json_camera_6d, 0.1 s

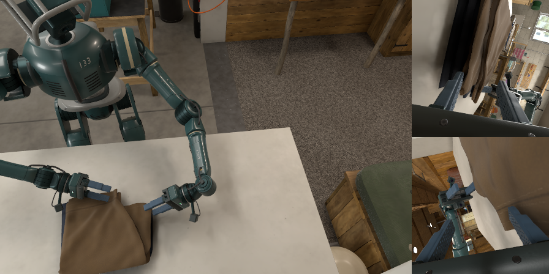R -349 199 1078, 94 29 19, -32 51 80, 83. L -187 252 1063, -90 42 13, -33 -46 -82, 52. Base. Camera 1086, 0 -58 -82
{"right": {"position": [-0.349, 0.199, 1.078], "rotation": [-0.138, 0.811, -0.569, -0.318, 0.508, 0.801], "gripper": 0.083}, "left": {"position": [-0.187, 0.252, 1.063], "rotation": [0.287, 0.784, -0.551, -0.331, -0.458, -0.825], "gripper": 0.052}, "base": [0.000, 0.000, 0.000]}

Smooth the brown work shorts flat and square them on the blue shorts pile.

{"right": {"position": [-0.349, 0.200, 1.080], "rotation": [-0.136, 0.813, -0.566, -0.320, 0.504, 0.802], "gripper": 0.084}, "left": {"position": [-0.169, 0.241, 1.054], "rotation": [0.287, 0.784, -0.551, -0.331, -0.458, -0.825], "gripper": 0.060}, "base": [0.000, 0.000, 0.000]}
